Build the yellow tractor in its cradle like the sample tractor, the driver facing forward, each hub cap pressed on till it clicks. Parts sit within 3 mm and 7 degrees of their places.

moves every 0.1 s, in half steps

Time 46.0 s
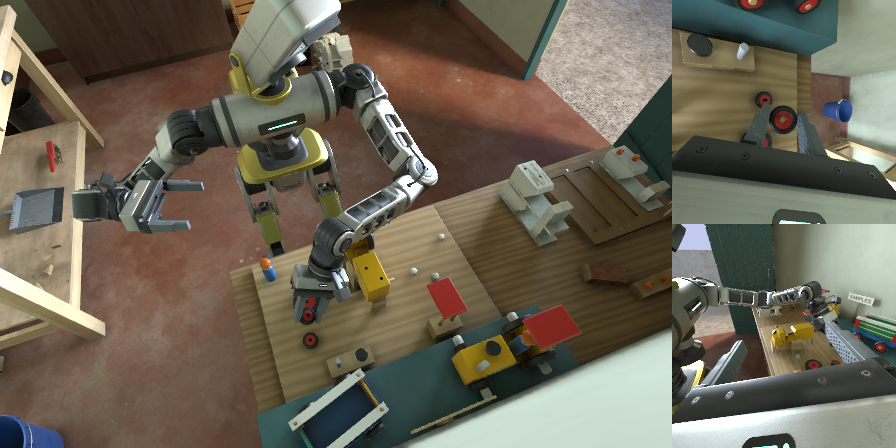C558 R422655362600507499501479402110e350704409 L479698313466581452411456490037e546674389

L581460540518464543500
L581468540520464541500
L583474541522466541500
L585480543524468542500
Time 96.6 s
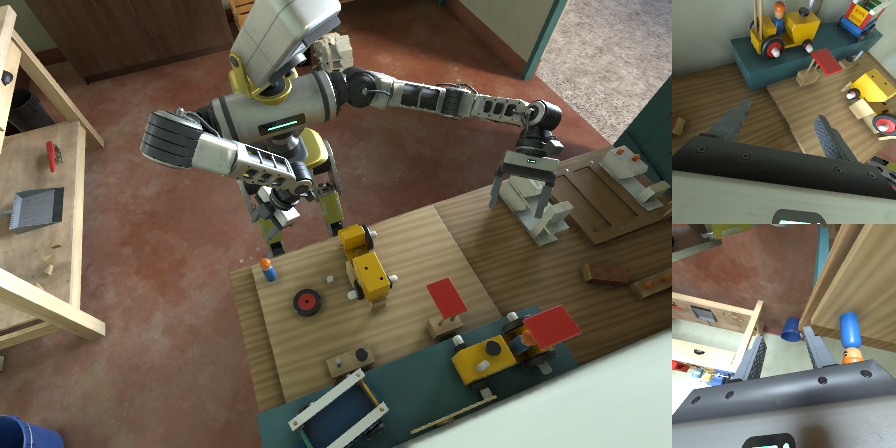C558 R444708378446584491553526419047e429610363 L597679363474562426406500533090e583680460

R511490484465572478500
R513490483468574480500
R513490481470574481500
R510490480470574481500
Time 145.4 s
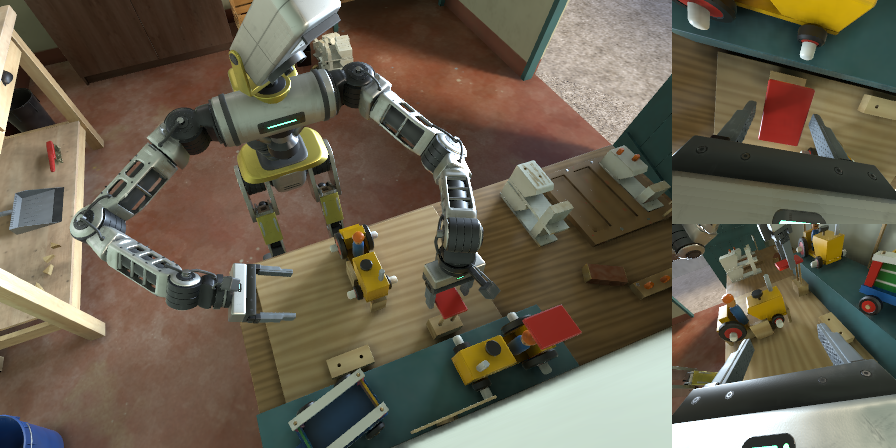C558 R470688323590542508509500400089e362669360 L555699321505598483405500469075e561667398

L500506500
L500502500
hold
L500500500500500500471
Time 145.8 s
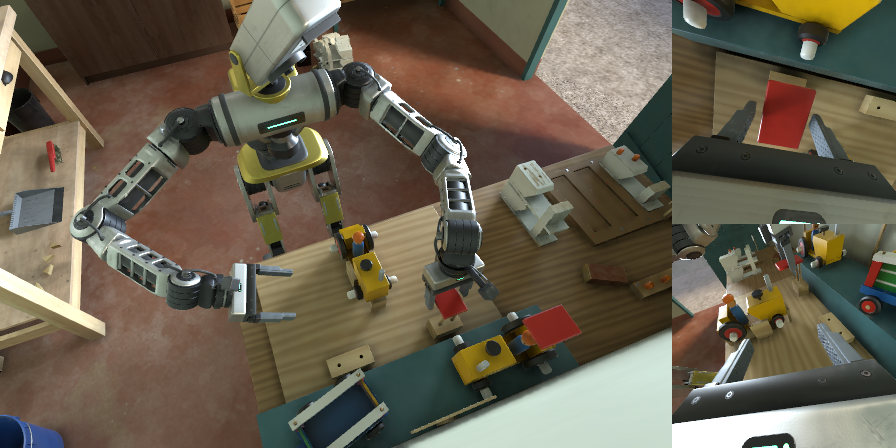C558 R470688323590542508509500400089e362669360 L555700321505598483405500469075e561667398

hold
hold
hold
hold
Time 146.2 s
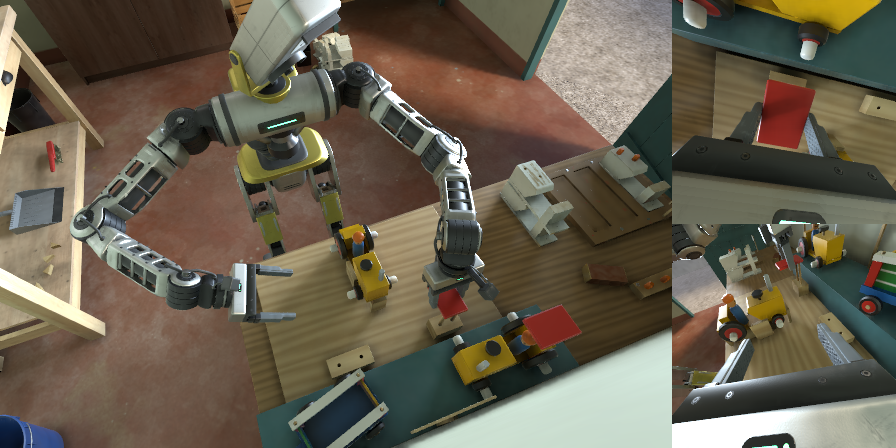C558 R470688323590542508509500400089e362669360 L555700321505598483405500469057e561667398

hold
L500494500
L500484500
L500472500
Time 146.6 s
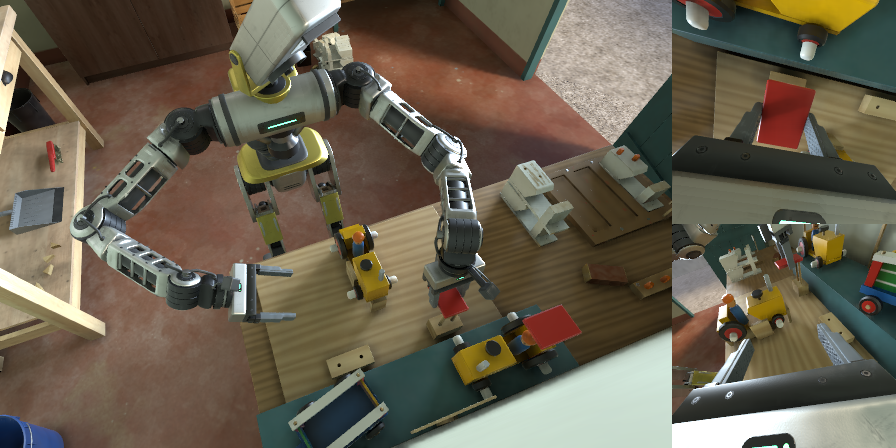C558 R470688323590542508509500400089e362669360 L555698321505598483405500469057e561666398

L498464500
L498456500
L498452502500504500500
L498446509502514500500
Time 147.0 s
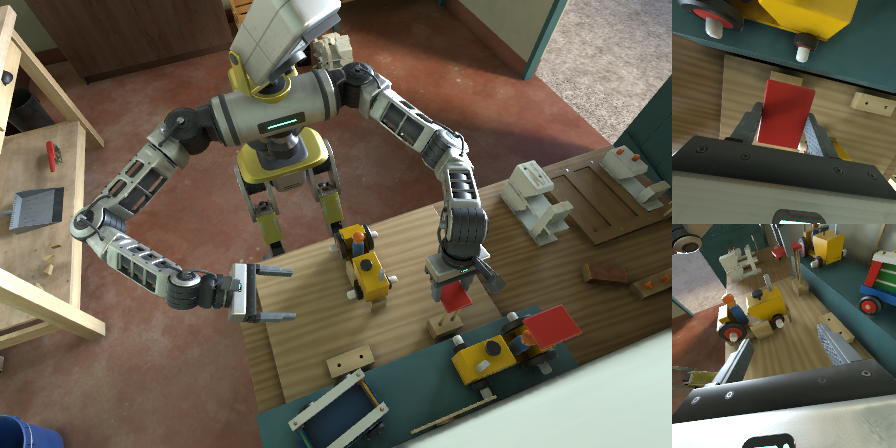C558 R470688323590542508509500400089e362669360 L555689321505598483405500470057e561662397

L493444516504528497500
Re500500500 L485440527507548495500e512452510
L477438539509564492500e520440519
L470438548511574492500e521432527
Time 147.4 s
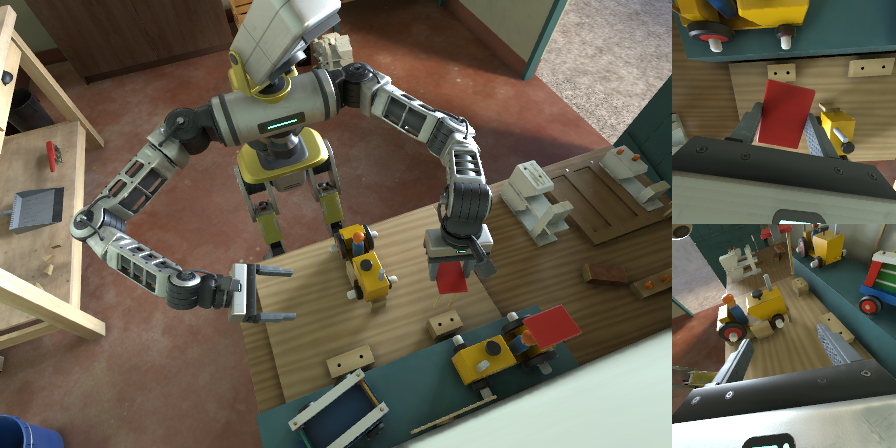C558 R470688323590542508509500400089e362669360 L551676327504599486400505504057e563652399

L463442554511582494500e520428531
L457446555511584496500e514430532
L452450558511584496500e508432531
L448454557509586496500e502432530
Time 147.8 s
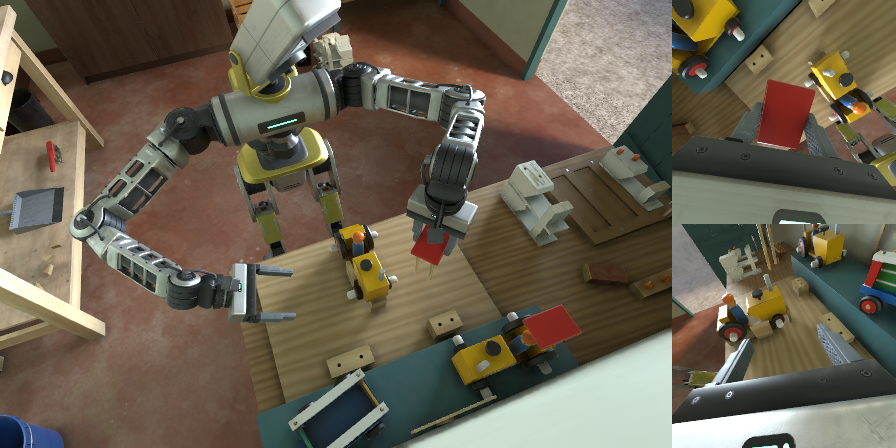C558 R470688323590542509509500400089e362669360 L542664339502600492422506563057e566636405

R500500500 L444456557510586498500e495432529
L442462558510586500500e491436528
L440468558509586502500e488444525
L437474557509584502500e490456520
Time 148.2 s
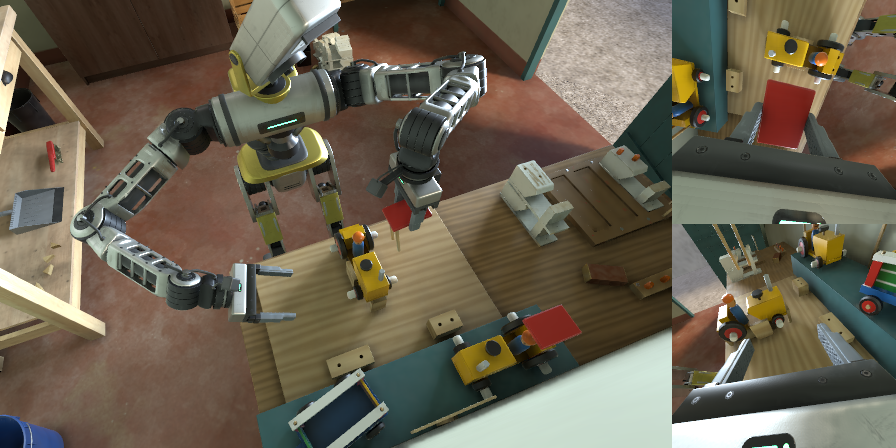C558 R470688323590542509509500400089e362669360 L530656352500600499477501597057e565622412

L433482555509584502500e491478506
L433498553507586505500e495498495
L434514547507586507500e493500493
L440532538508584509500e492502489
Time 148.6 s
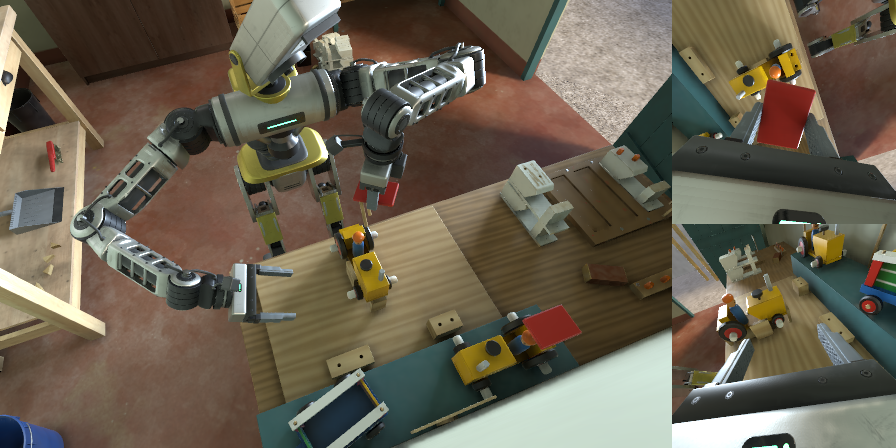C558 R470688323590542508509500400089e362669360 L515655364498600505541496591057e563619412

L448548526506584509500e496518480
L463564511506582511500e503538473
L476572501504576511500e503546471
L487566496504560509500
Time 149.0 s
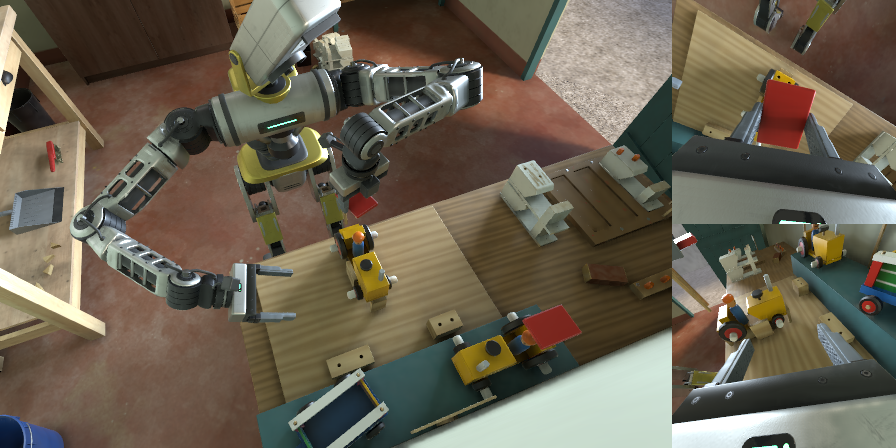C558 R470688323590542508509500400089e362669360 L506668367495599512586498550057e563626407

L495554495501542506500
L497536494501524504500
L500522498500510502500
hold
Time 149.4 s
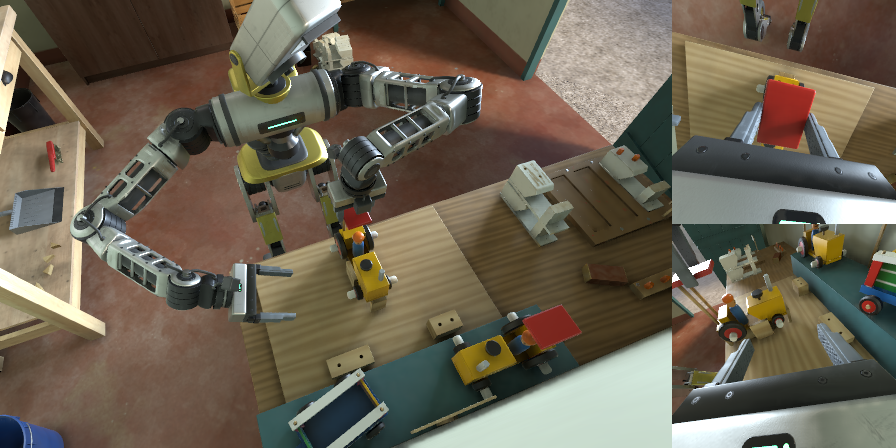C558 R470688323590542508509500400089e362669360 L505677366495599514595501531057e563632404

hold
hold
L500500500
L500502500502500500500
L502506500
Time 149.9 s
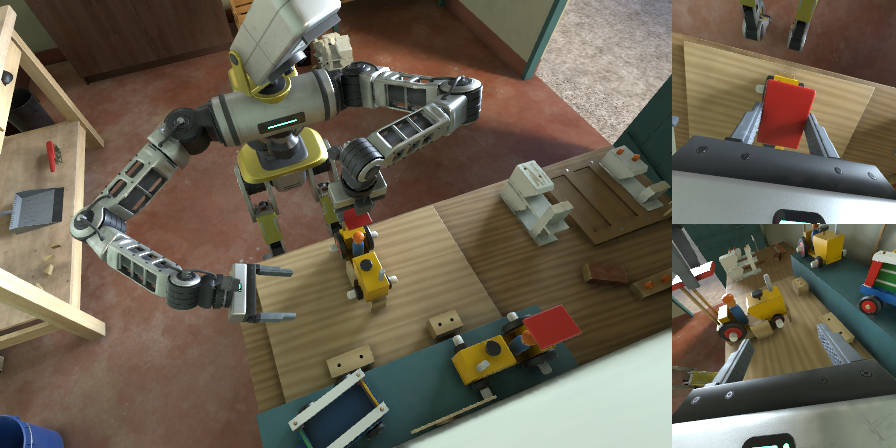C558 R470688323590542508509500400089e362669360 L506678366495599515595500531057e564632404

L502510500
L500510500
L500510500
L500510500
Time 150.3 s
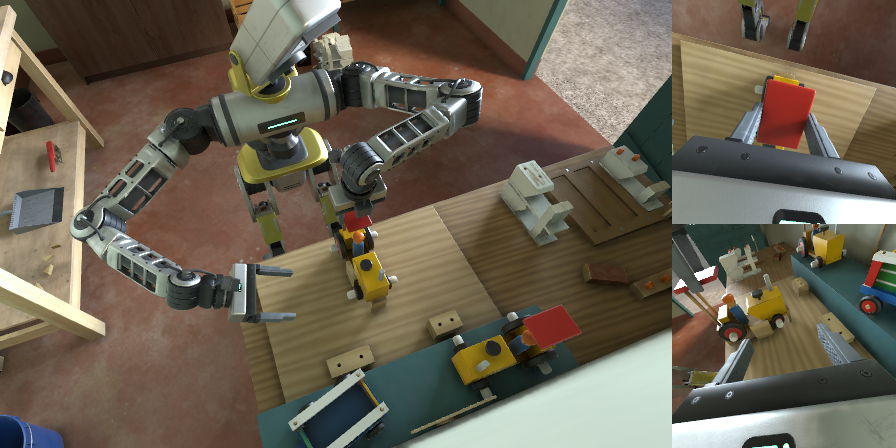C558 R470688323590542508509500400089e362669360 L506680366495599515595500531057e564633404

L500510500
L500510500
L500510500
L500510500
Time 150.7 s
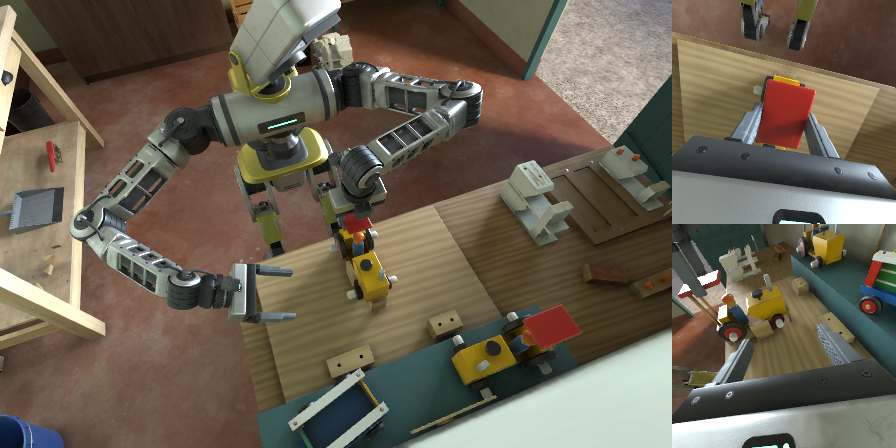C558 R470688323590542508509500400089e362669360 L506682366495599515595500531057e564634404

L500510500
L500510500
L500510500
L500510500
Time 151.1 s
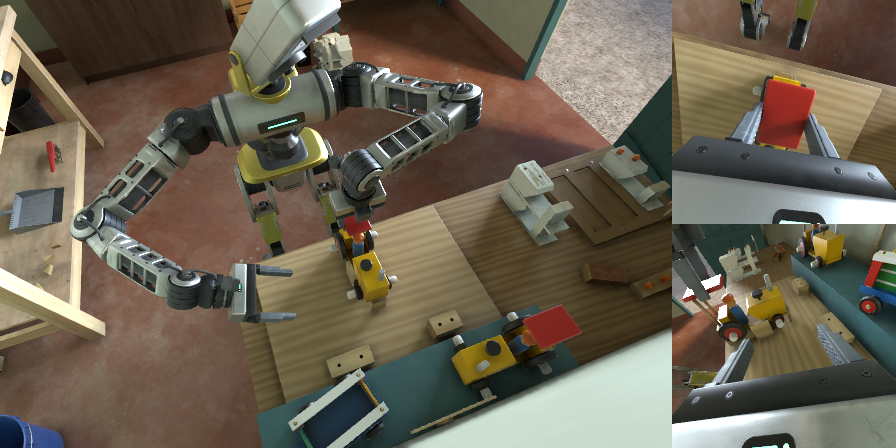C558 R470688323590542508509500400089e362669360 L506684366495599515595500531057e564635404

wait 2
L500504500
hold
L500502500
L500500500500500500511
hold
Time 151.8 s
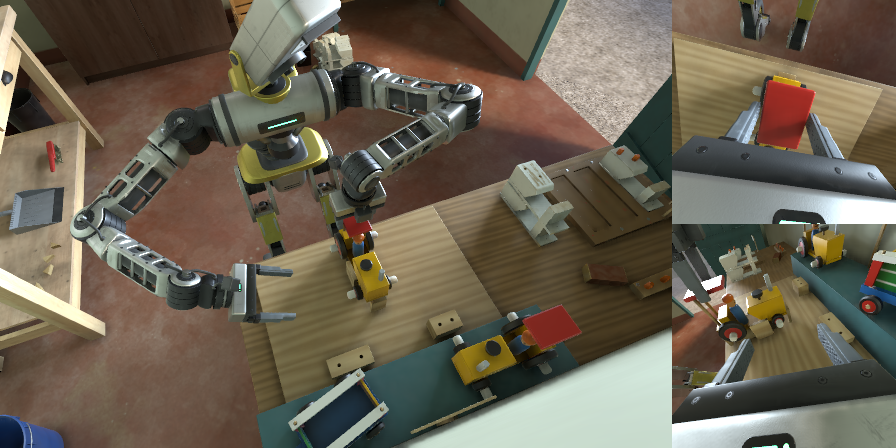C558 R470688323590542508509500400089e362669360 L506685366495599515595501531068e564636404

hold
hold
L500498500
L500492500
L502480498
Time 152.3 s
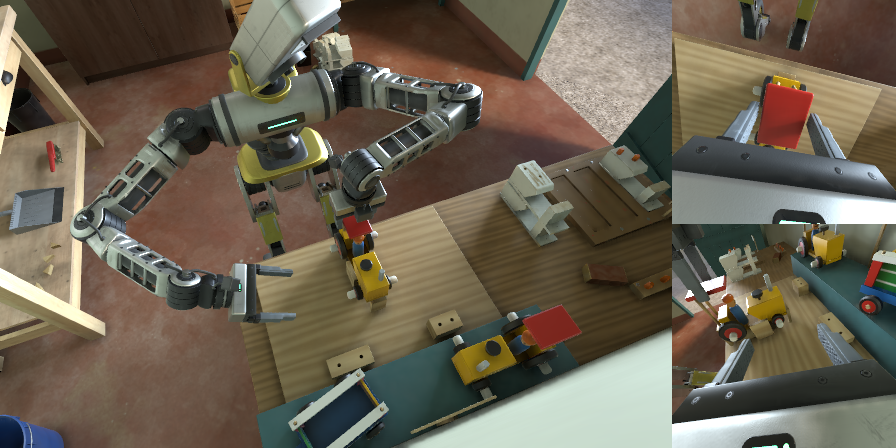C558 R470688323590542508509500400089e362669360 L506683366495599515595500531068e564635404

L501462496496500501500
L503446495491498504500e503472516
L509432496479498508500e516470534
L520426496467496510505e532476553
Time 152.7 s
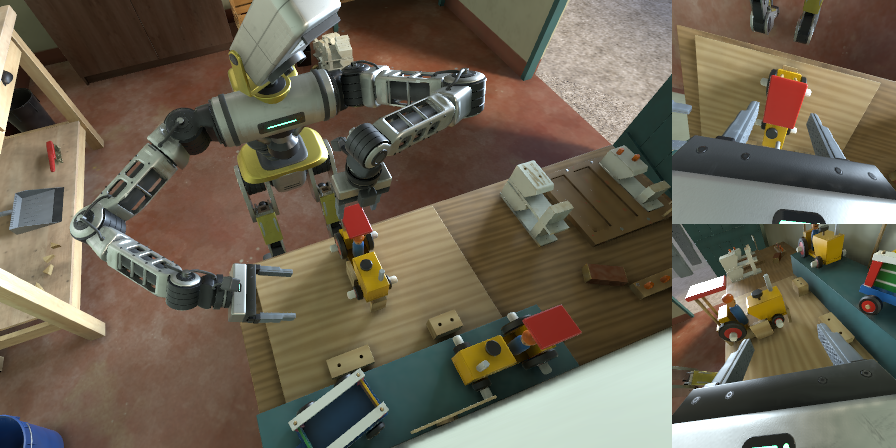C558 R470688323590542508509500400089e362669360 L507671365491600503595508531068e566630408

L535430502458496514500
L548442505452496515503
L563462512454496515500
L570484517462496513500
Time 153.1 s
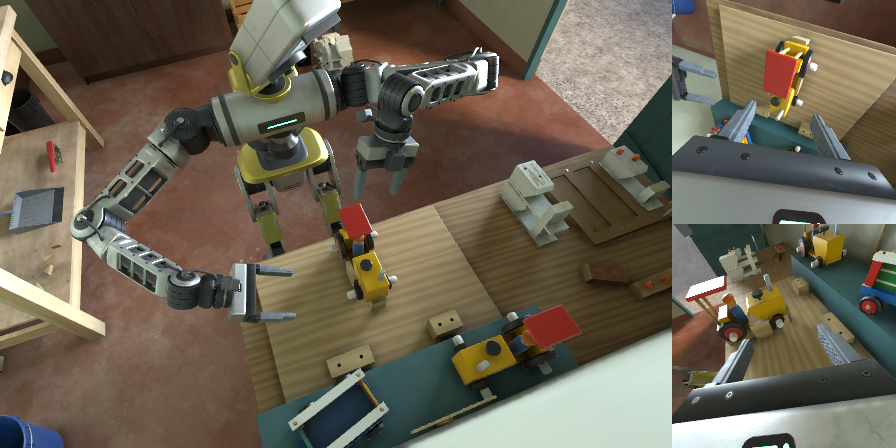C558 R470688323590542509509500400089e362669360 L519660367480593469592529528076e578632427

L566504518473496509500
L556518518485498505500
L539522513492500501500
L524520508498500500500
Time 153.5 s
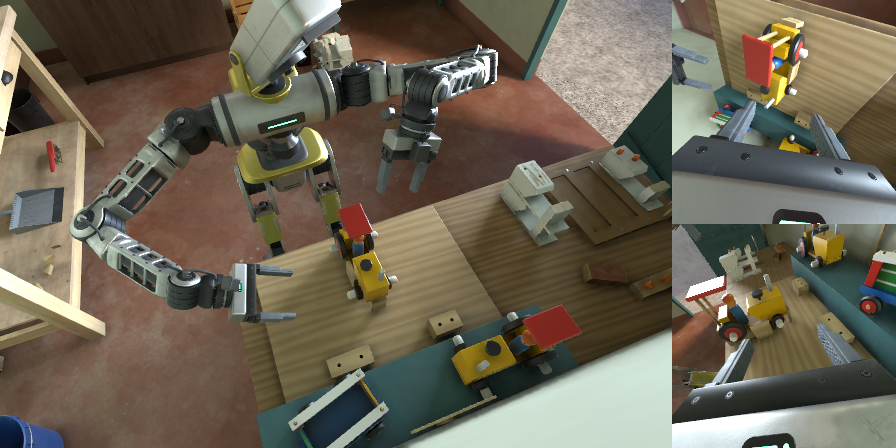C558 R470688323590542508509500400089e362669360 L530663370477588458590535525076e585641444

L509512504
L502504502
hold
hold
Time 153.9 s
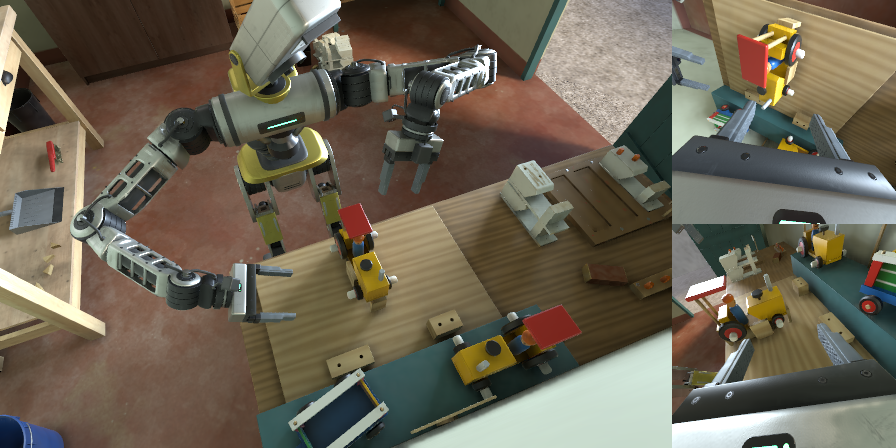C558 R470688323590542508509500400089e362669360 L531664371477588459590535526076e585642445

hold
hold
hold
hold
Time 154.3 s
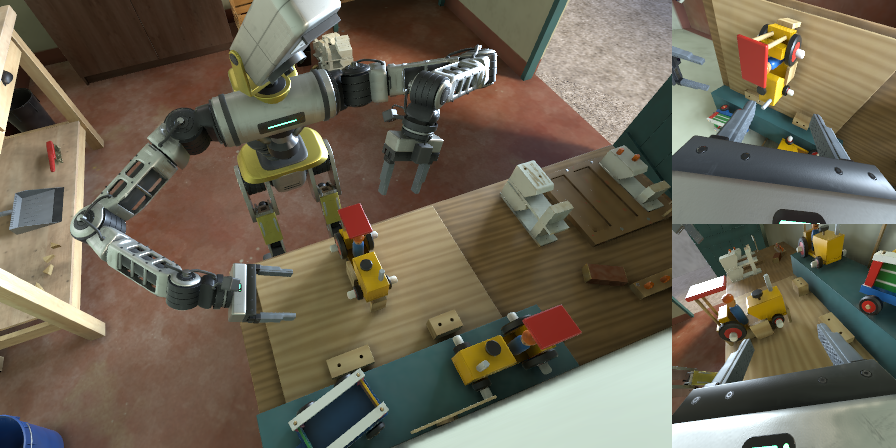C558 R470688323590542508509500400089e362669360 L531664371477588459590535526076e585642445

done
